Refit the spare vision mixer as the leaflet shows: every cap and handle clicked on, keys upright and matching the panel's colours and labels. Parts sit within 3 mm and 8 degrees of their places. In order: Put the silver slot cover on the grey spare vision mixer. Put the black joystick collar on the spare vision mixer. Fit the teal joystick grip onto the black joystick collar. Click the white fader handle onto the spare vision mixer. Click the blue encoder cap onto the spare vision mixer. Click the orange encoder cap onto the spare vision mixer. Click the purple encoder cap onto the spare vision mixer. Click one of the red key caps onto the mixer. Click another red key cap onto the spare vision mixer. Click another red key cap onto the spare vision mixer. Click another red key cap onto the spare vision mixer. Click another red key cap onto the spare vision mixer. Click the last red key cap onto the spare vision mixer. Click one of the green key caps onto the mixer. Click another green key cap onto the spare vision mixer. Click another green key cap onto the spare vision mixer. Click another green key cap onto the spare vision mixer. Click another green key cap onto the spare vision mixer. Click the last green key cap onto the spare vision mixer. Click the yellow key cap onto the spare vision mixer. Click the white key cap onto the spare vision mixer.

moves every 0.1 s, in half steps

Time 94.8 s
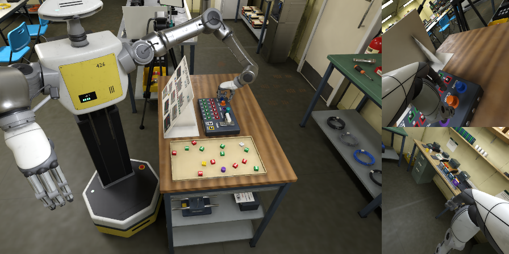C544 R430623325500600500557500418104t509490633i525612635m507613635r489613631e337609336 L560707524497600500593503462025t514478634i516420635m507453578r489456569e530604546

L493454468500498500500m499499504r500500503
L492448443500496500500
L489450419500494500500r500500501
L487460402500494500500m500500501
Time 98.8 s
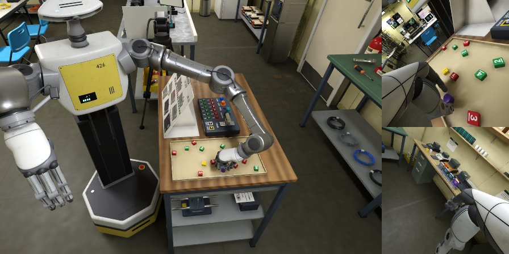C544 R430623325500600500557500418104t509490633i525612635m507613635r489613631e337609336 L550722409500600500599500487014t515470634i516427636m506453580r489457571e542644475

L499506501t501496500i500506500
Lt500496500i500507500
Lt501496500i501507500
Lt501496500i501507500
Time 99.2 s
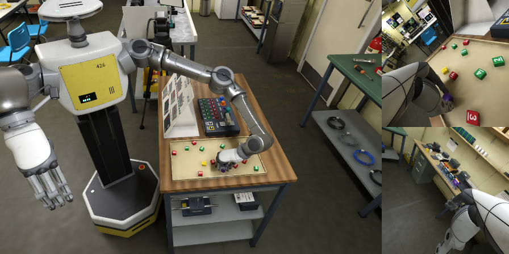C544 R430623325500600500557500418104t509490633i525612635m507613635r489613631e337609336 L550722409500600500599500487008t516467635i517432636m506453580r489457571e542645474

Lt501493498i501509497
Lt502479492i503522491m500500497r500500498
Lt504466485i506533484r500500497
L497490503t505462482i507534482m500500497r500500497
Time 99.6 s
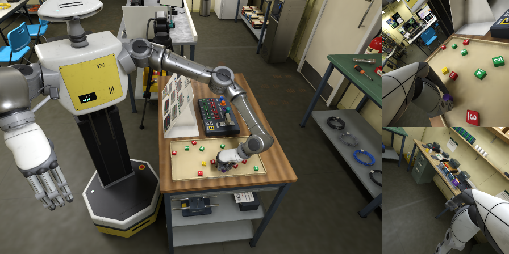C544 R430623325500600500557500418104t509490633i525612635m507613635r489613631e337609336 L550722409500600500599500487006t516465634i517435635m507453578r489457569e542645474

L497478505t505462483i507535482m500500497r500500497
L499462514t504463483m500500497r500500497
L501448526t505463483m500500497r500500497
L504438547t505463483m500500497r500500497
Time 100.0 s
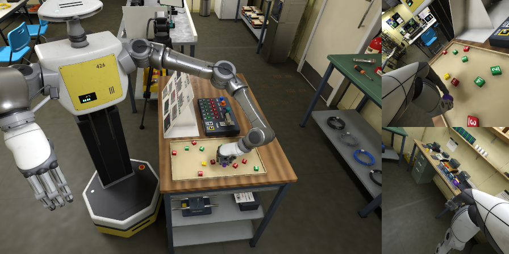C544 R430623325500600500557500418104t509490633i525612635m507613635r489613631e337609336 L550713413500600500599500487005t516465634i517435635m507452574r489457565e544640479

L507432568t505463483m500500497r500499497
L509436586501500501500t505463483m500500497r500499497
L509444594t505463483m500500497
L509452597t505463483m500500497r500499498
